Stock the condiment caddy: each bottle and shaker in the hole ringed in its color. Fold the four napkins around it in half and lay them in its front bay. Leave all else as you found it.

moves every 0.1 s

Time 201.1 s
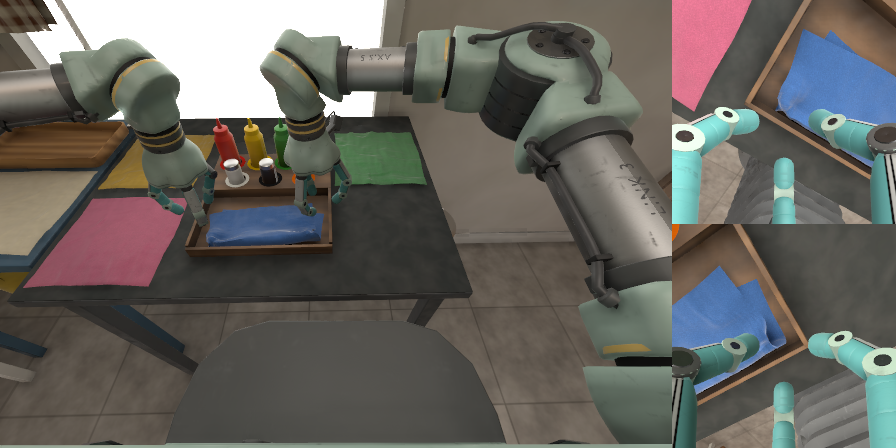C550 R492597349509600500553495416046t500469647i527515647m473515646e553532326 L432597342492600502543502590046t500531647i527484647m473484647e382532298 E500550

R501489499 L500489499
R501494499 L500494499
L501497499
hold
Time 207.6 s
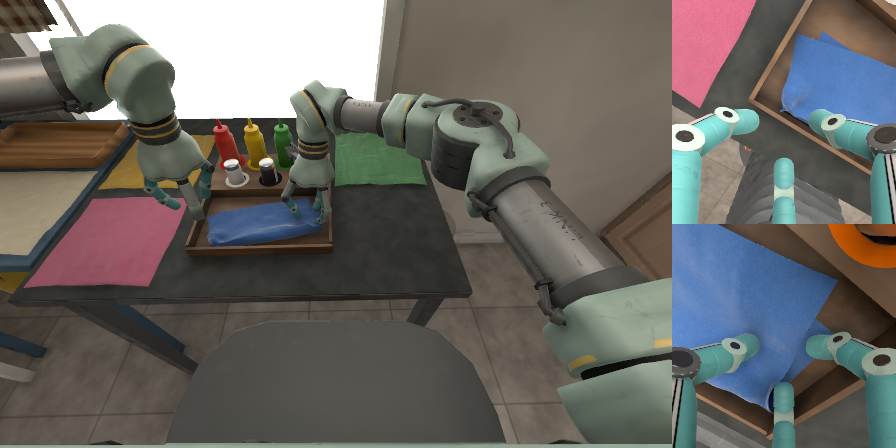C550 R485621361492598481599510512044t500469647i525514646m473515646e544552327 L432594342491600502543502590046t500531647i527484647m473484647e382531298 E500550

hold
R501500499t500493500i518509502m494504500
R500496499i519510502
R499491499500501500500i519510502m495503500
R498484500500502500500i515508501
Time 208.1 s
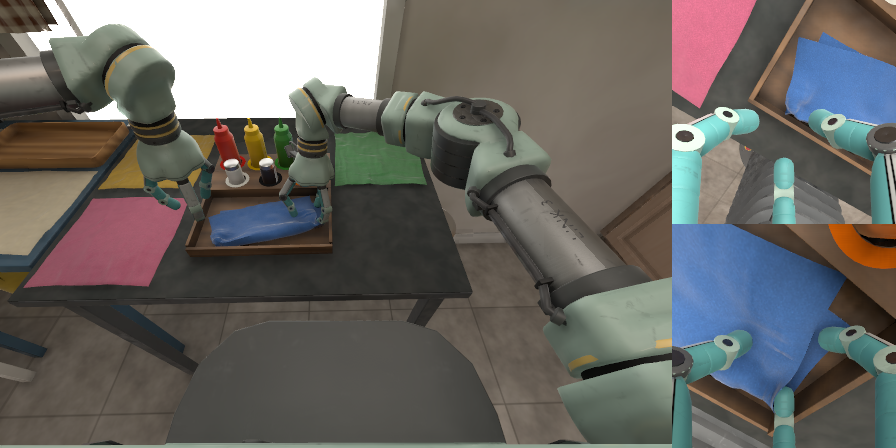C550 R485620361492598481599510512062t500463647i538521647m468519647e543551327 L432594342491600502543502590046t500531647i527484647m473484647e382531298 E500550

R496482501500506501500i508505500
R493485502501511502500i494498499
R492492503502515503500i489495499
R491495505502517503500i489495499
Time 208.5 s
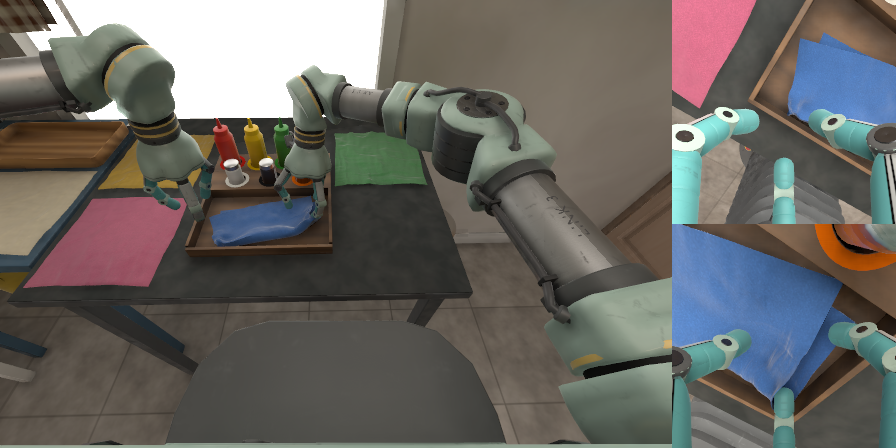C550 R482615362488598483599512501065t500462647i540523647m467519647e544549327 L432594342491600502543502590046t500531647i527484647m473484647e382531297 E500550

R491496506502517503500
R490496505502517503500i497498500
R490496504502517503500
R491496504502517503500
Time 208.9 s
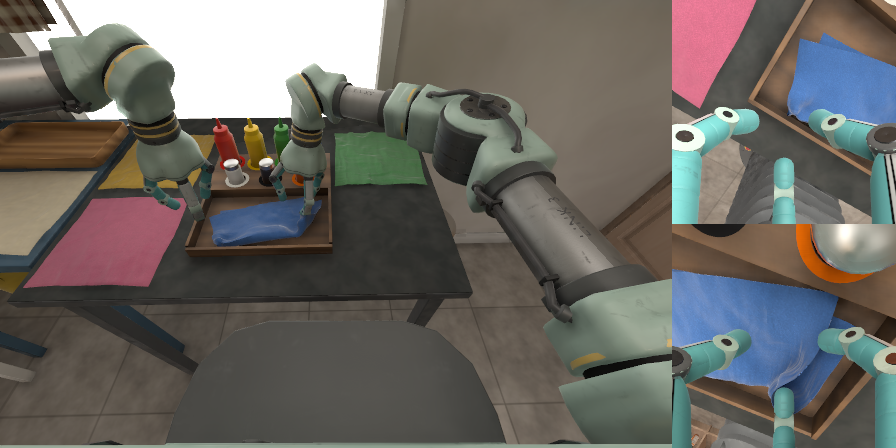C550 R478614365482598489597516480060t500462647i533519647m467519647e544550327 L432594342491600502543502590046t500531647i527484647m473484647e382531297 E500550

R491496505502518503500
R491496506502518503500
R491497505502517503500
R490497505502517503500
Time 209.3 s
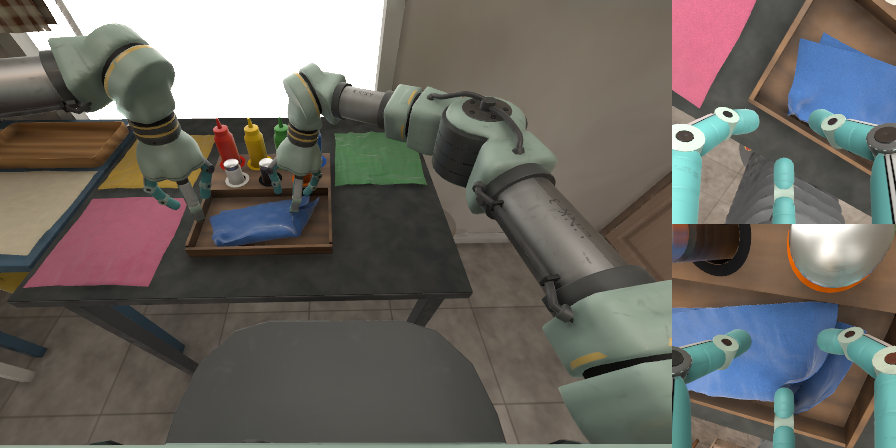C550 R474613367477597495589519459060t500462647i533519647m467519647e544551327 L432594342491600502543502590046t500531647i527484647m473484647e382531297 E500550

R492503503502514503500
R495513502501510502500
R499520500
R500517500
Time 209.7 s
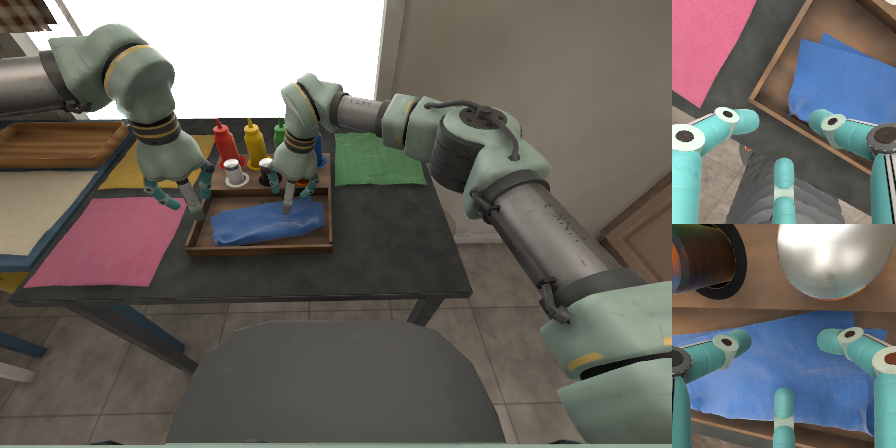C550 R471617369474597500582522448060t500462647i533519647m467519647e544555327 L432594342491600502543502590046t500531647i527484647m473484647e382531297 E500550

R501510499
R501504498501500500500
hold
hold
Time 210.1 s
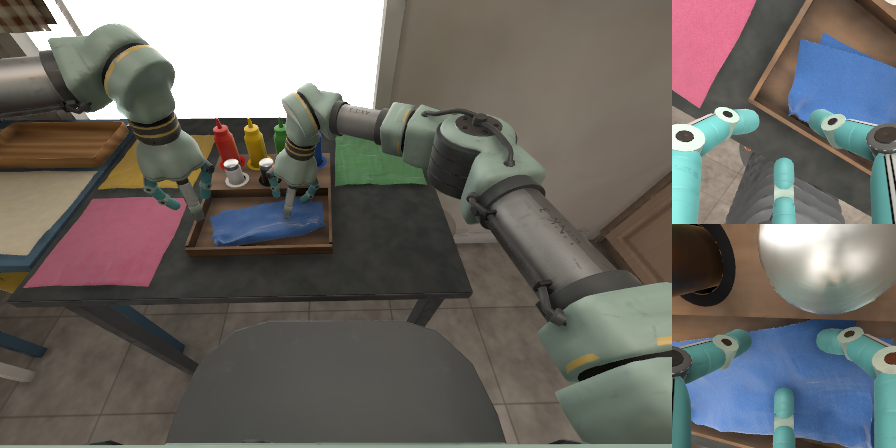C550 R471620369474597501582523448060t500462647i533518646m467519647e544556327 L432594342491600502543502590046t500531647i527484647m473484647e382531297 E500550

R501499499
hold
Ri500501500
hold
R501501498
hold
hold
Ri500502501
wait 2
Ri501502501
hold
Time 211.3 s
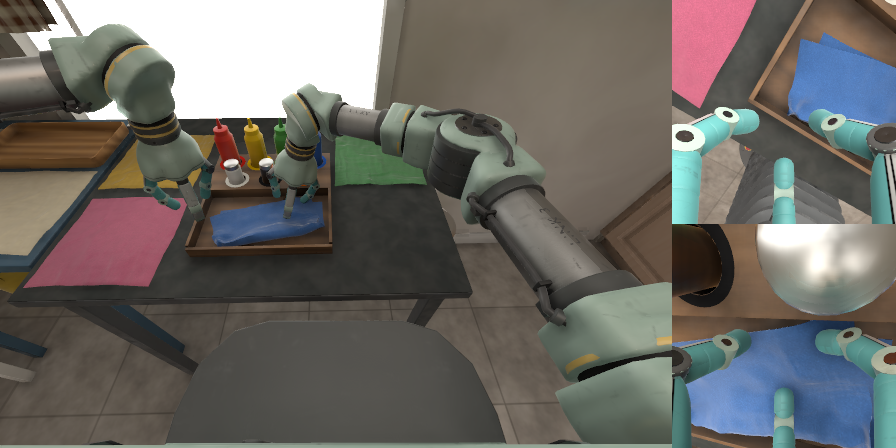C550 R472620369474597501582523448059t500462647i532518646m467519647e544556327 L432594342491600502543502590046t500531647i527484647m473484647e382531297 E500550

hold
R503501497i501503501
R504501496
R506501495
R508501494i502504501
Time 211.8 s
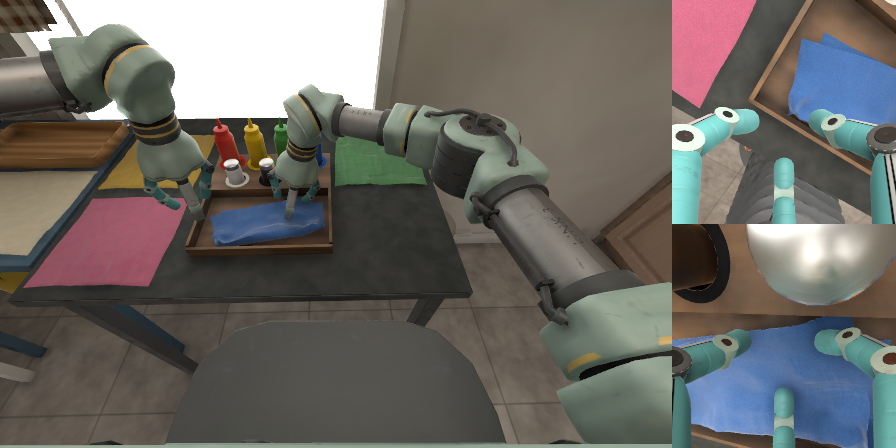C550 R473620368474597501582523448058t500462647i532518646m467519647e546556327 L432594342492600502543502590046t500531647i527484647m473484647e382531297 E500550

R509501494
R510501494
R510502494i503505502
R510502494i504505502
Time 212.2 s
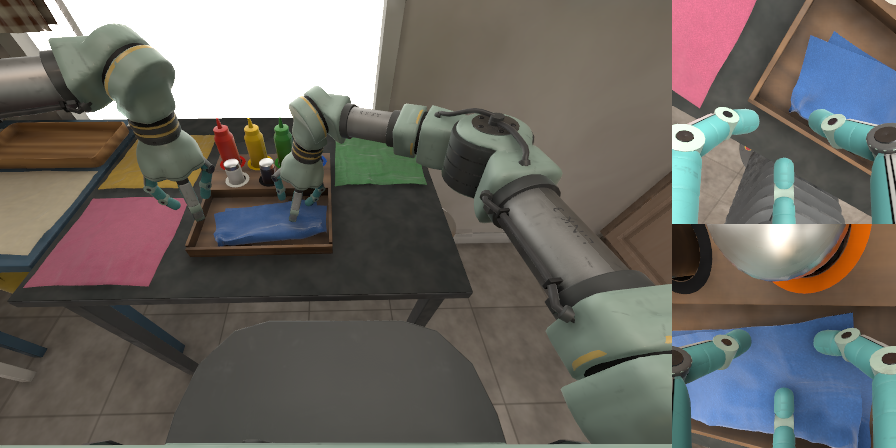C550 R475620367474597501582523448058t500462647i531517646m467519647e549556328 L432594342491600502543502590046t500531647i527484647m473484647e382531297 E500550

R509502494
R508502494i505506502
R507502495i505507502
Ri506508502
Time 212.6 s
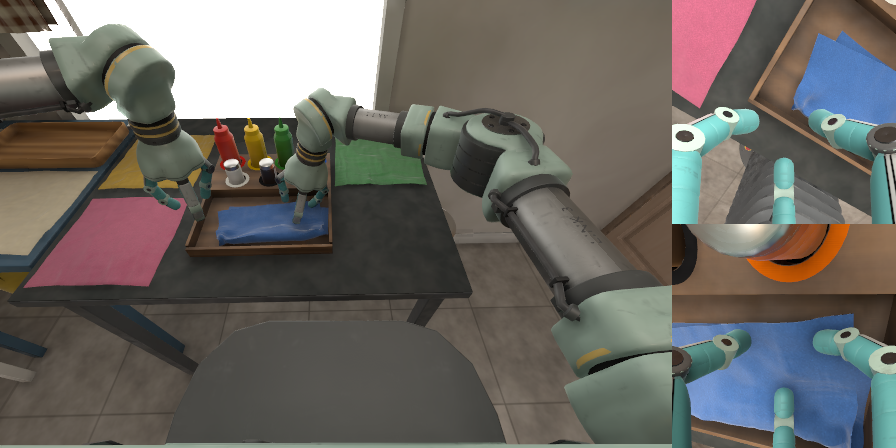C550 R477620365474597501582523448058t500462647i531517646m467519647e553556328 L432594342491600502543502590046t500531647i527484647m473484647e382531298 E500550

R504502497
R503502498
Ri506509501
Ri507509501
hold
